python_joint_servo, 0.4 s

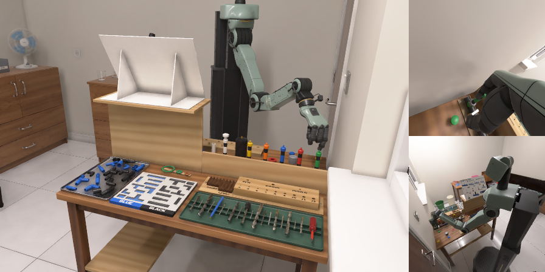R joints -16 34 88 -4 -85 6, 745 193 140, 1 0 -100, 99 16 1, 28, tips 20 23 149, 19 89 150, 8 52 89, -14 48 80. Torso joints 610. Base. Camera 1927 -451 642, -93 13 -35, 13 99 2
arm.servo_j([-0.277, 0.590, 1.540, -0.075, -1.481, 0.101])
arm.gripper.move(0.028)
arm.move_thumb(0.020, 0.023, 0.149)
arm.move_index(0.019, 0.089, 0.150)
arm.move_middle(0.008, 0.052, 0.089)
arm.move_ring(-0.014, 0.048, 0.080)
torso.move(0.610)
base.move(0.000, 0.000, 0.000)

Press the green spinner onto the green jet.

arm.servo_j([-0.272, 0.499, 1.443, -0.039, -1.294, 0.053])
arm.move_thumb(0.020, 0.023, 0.148)
